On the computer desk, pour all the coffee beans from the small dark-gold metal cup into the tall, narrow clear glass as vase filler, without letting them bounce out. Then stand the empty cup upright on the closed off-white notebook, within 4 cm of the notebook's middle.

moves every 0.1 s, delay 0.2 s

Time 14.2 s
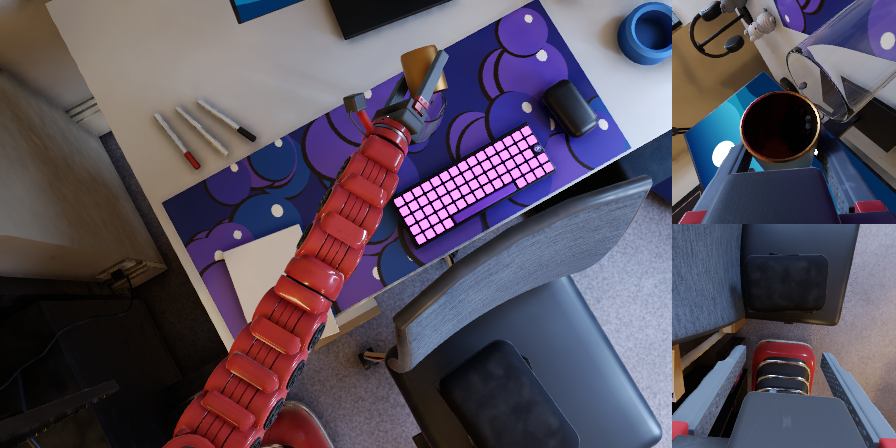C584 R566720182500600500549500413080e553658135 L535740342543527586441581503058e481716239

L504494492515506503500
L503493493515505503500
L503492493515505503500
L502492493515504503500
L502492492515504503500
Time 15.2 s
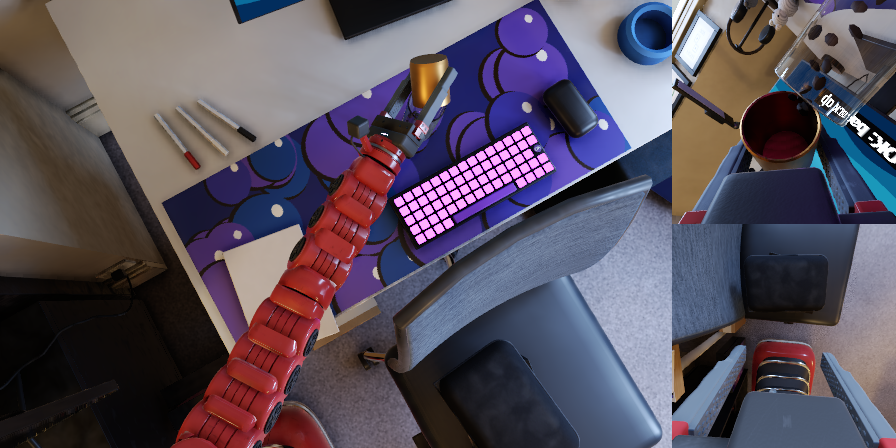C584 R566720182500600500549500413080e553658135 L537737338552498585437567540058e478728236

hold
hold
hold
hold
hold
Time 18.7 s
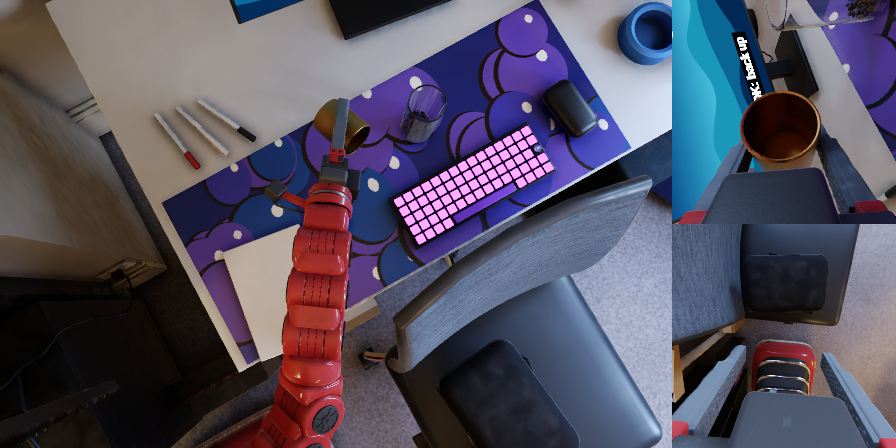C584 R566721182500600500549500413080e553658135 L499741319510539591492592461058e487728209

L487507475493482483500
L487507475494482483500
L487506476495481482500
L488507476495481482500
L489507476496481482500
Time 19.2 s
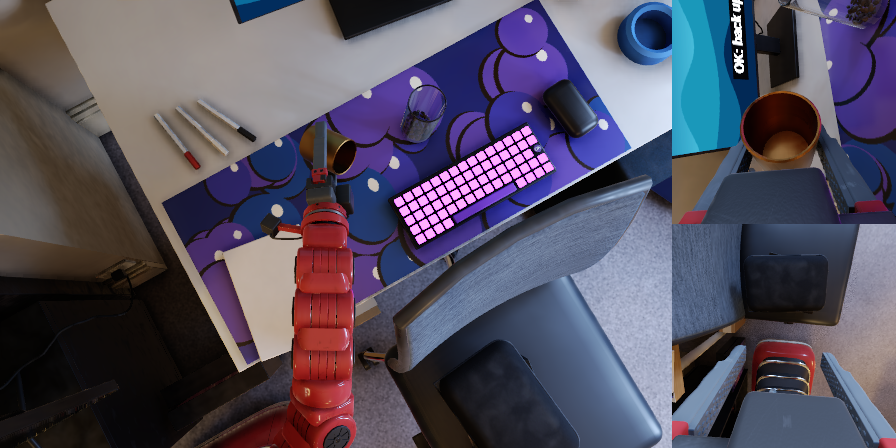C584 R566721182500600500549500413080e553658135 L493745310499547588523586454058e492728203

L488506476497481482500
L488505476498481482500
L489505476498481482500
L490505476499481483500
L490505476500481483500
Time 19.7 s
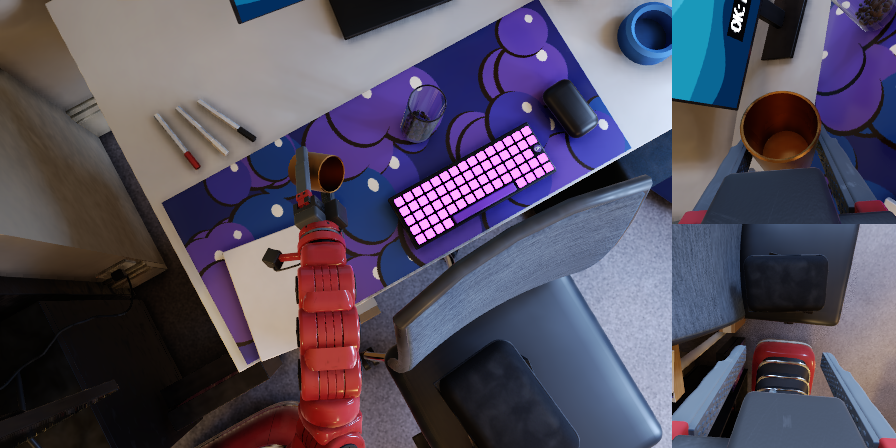C584 R566721182500600500549500413080e553658135 L488748302490554584554574459058e495728198

L490505476501480483500
L490505475501480483500e508500484
L491506475501480483500
L491507474502481483500
L491507474503481483500
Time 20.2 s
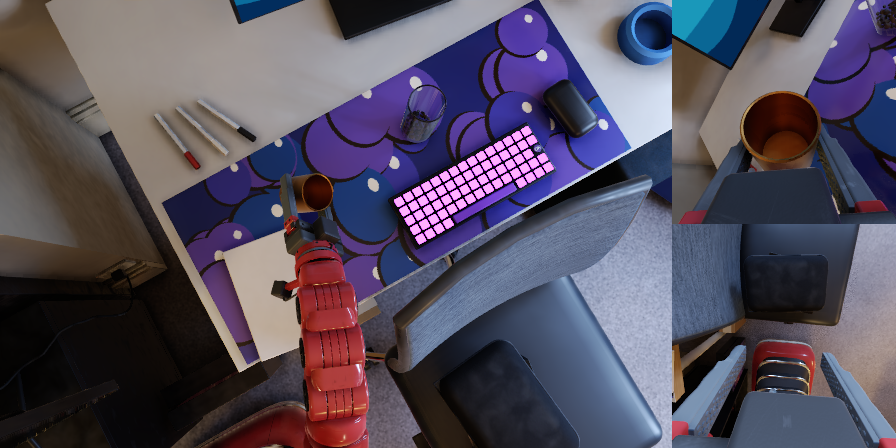C584 R566721182500600500549500413080e553658135 L484751293482558580578557476058e497728192

L490507473503480483500
L490506473504480483500
L491507473504480483500
L491507473505480484500
L491508472505480484500
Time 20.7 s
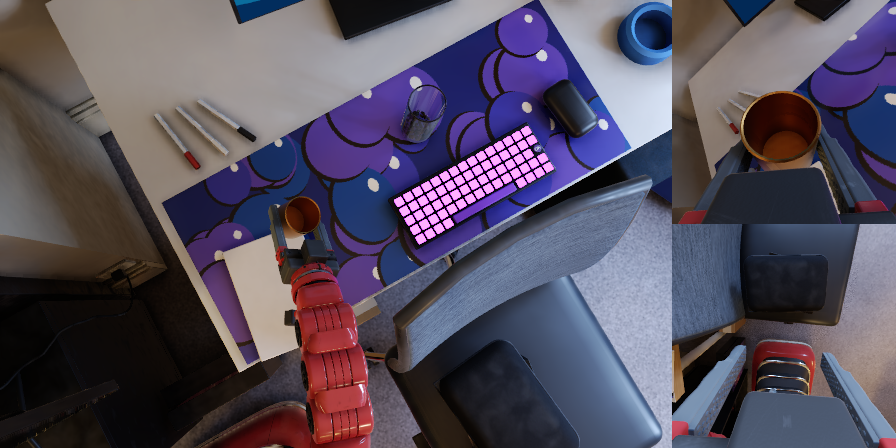C584 R566721182500600500549500413080e553658135 L479755283476561576593538500058e499729185

L490509470506480484500
L490510469506480484500
L490511467507480485500
L490512465507480486500e499509470
L489515463507481487500
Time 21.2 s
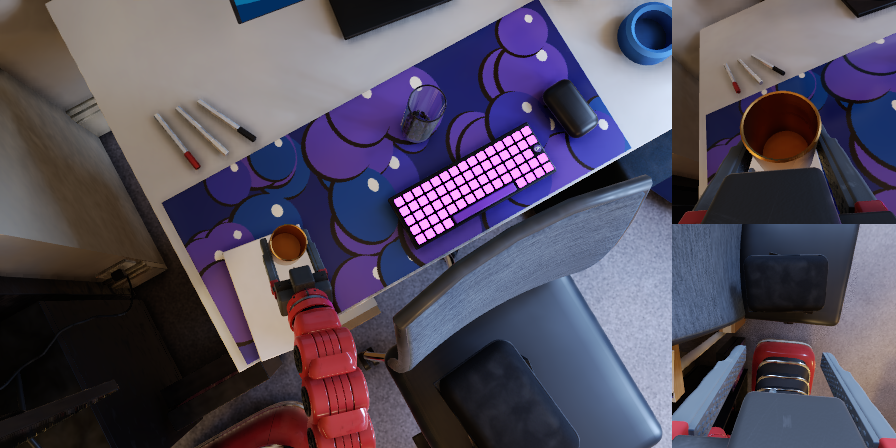C584 R566721182500600500549500413080e553658135 L475759272470562572595516527058e499732176

L489521460505485491500
L489527460503490495500
L493530468
L496532479
L498529490
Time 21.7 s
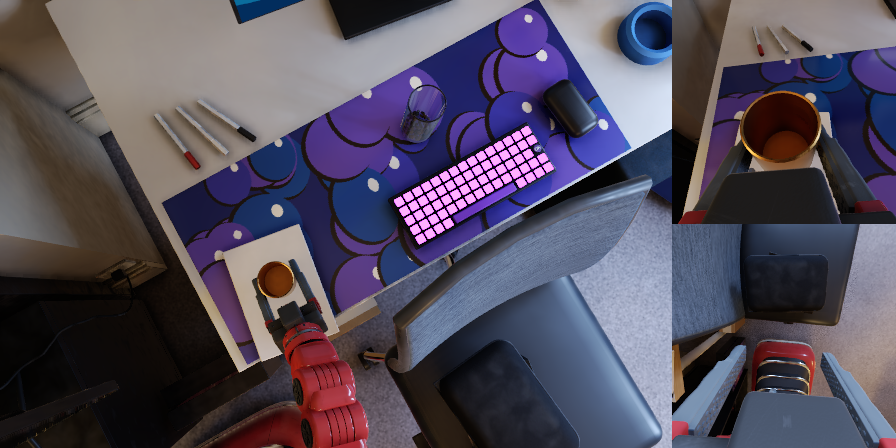C584 R566721182500600500549500413080e553658135 L471767257464562569588500547058e497736163

L499524496
L500518498
L499513498
hold
L499503499
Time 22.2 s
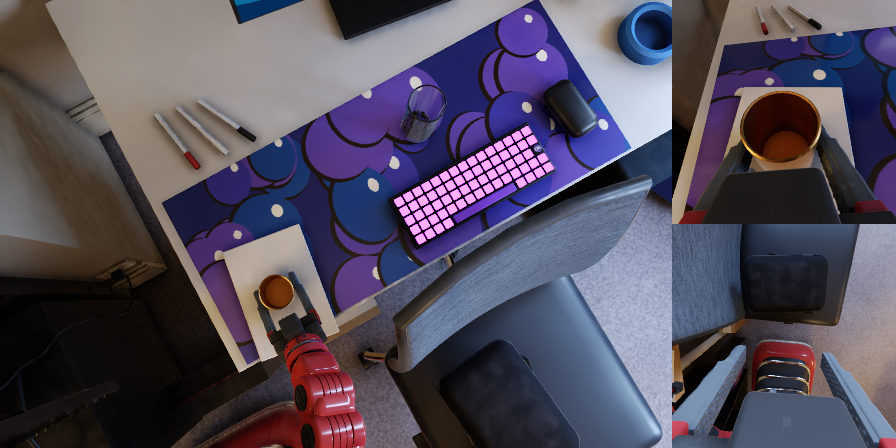C584 R566721182500600500549500413080e553658135 L470778254462562569588500548058e493743157

hold
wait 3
L500499500500500500522
hold
hold
hold
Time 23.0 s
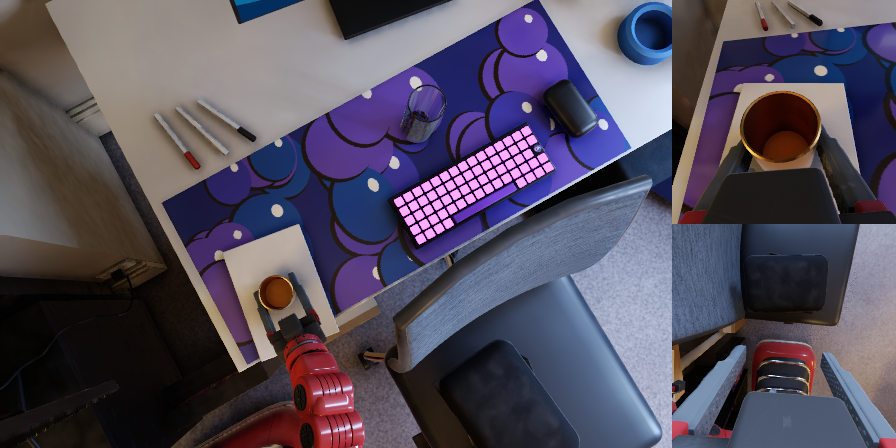C584 R566721182500600500549500413080e553658135 L470779254463562569588500547058e492744157

hold
hold
L502495495e504495496
L507487487
L513477477
L517466468
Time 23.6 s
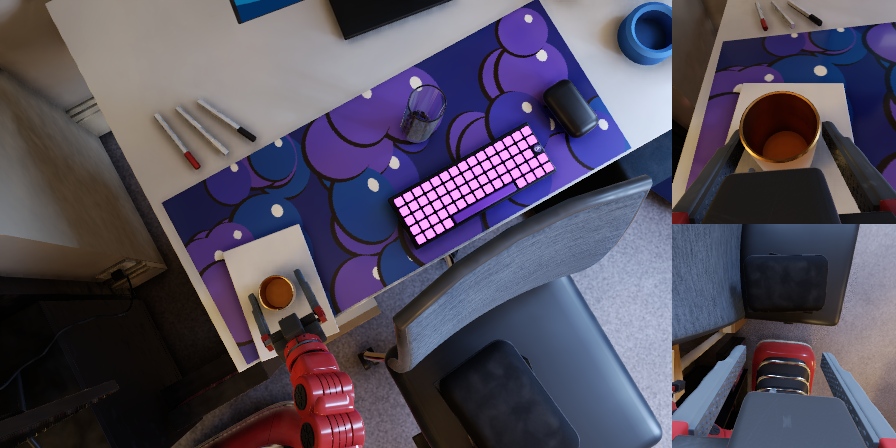C584 R566721182500600500549500413080e553658135 L470779254463562569588500547080e492743157

L520459463
L521453461
L519450465e514481478
L516452471e516481484
L509462479e515484491
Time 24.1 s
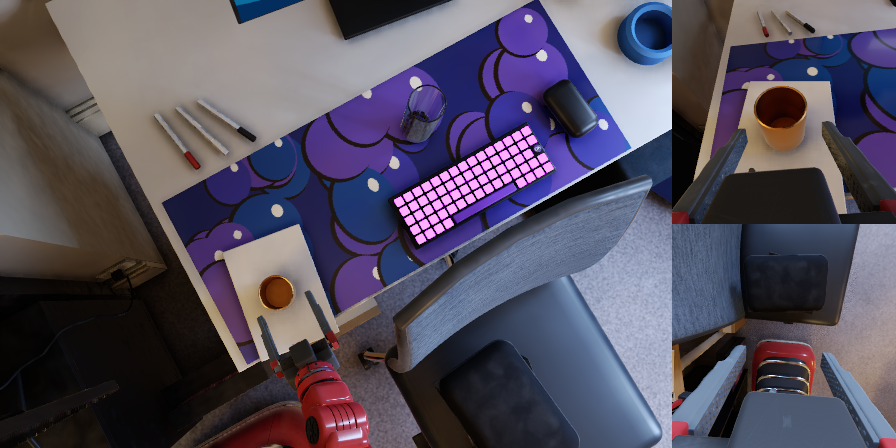C584 R566721182500600500549500413080e553658135 L476767243464562569588500547080e495738148

L505475488e511490497
hold
hold
hold
hold
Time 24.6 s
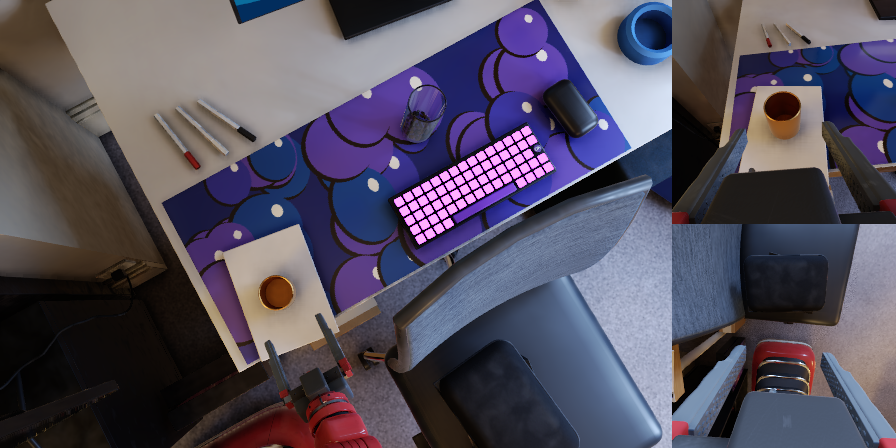C584 R566721182500600500549500413080e553658135 L481754235463562569588500547080e499732143

hold
hold
L499500500
L500500501
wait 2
L499499500
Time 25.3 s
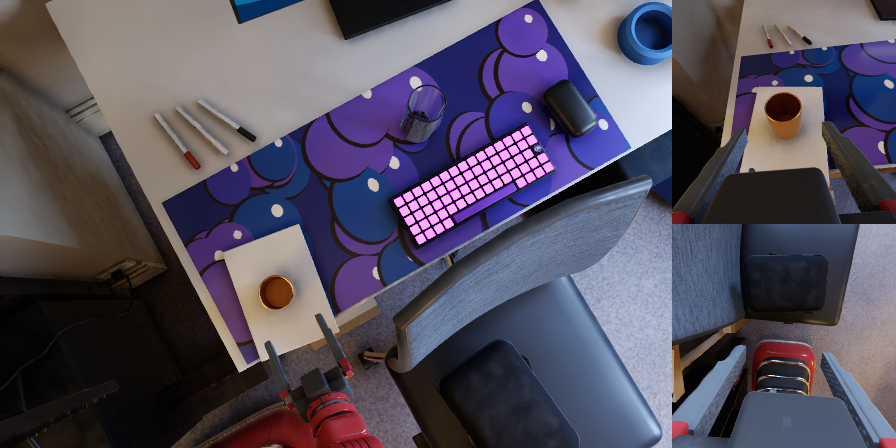C584 R566721182500600500549500413080e553658135 L480754235463562569588500548080e499732143

hold
hold
hold
hold
hold
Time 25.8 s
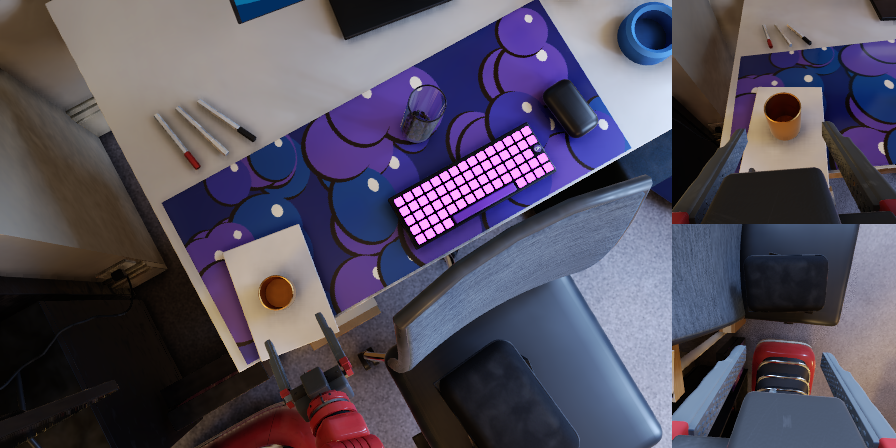C584 R566721182500600500549500413080e553658135 L480754235463562569588500547080e499732143

hold
hold
hold
hold
hold
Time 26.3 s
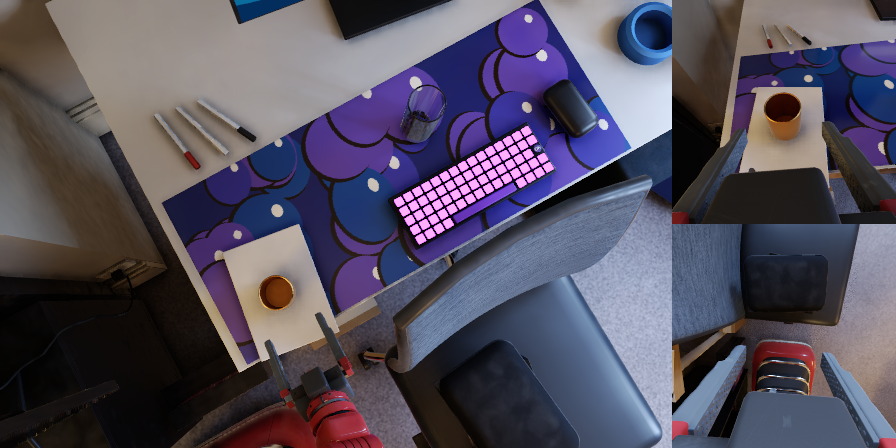C584 R566721182500600500549500413080e553658135 L480754235463562569588500547080e499732143

done
